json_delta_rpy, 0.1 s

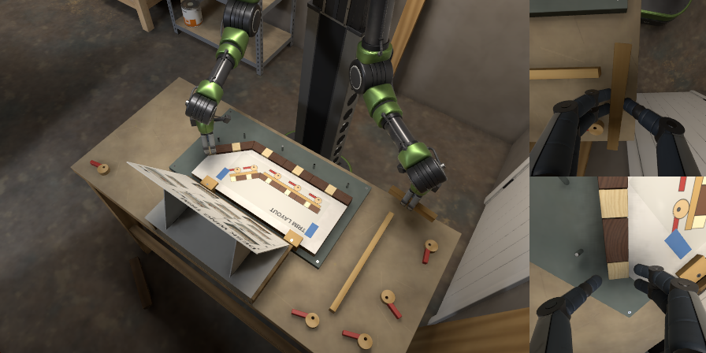R 510 -37 81, 7 8 -99, 54 83 10, 44, tips 0 -31 145, 12 30 146, -12 30 146. L 197 585 91, 1 1 -100, -100 -5 -1, 11, tips 0 14 143, 12 -15 146, -12 -15 146. Base. Camera 898 656 1094, -36 -39 -85, -72 69 -1

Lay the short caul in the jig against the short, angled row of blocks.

{"right": {"position": {"x": -7.5, "y": -21.8, "z": 0.5}, "rotation": {"roll": -0.1, "pitch": -0.5, "yaw": 0.2}, "grip": 0.37, "thumb": {"thumb_x": 0.0, "thumb_y": -1.2, "thumb_z": 0.6}}, "left": {"position": {"x": 10.5, "y": -28.2, "z": 0.2}, "rotation": {"roll": 0.7, "pitch": -0.1, "yaw": -5.2}, "grip": 0.00}}
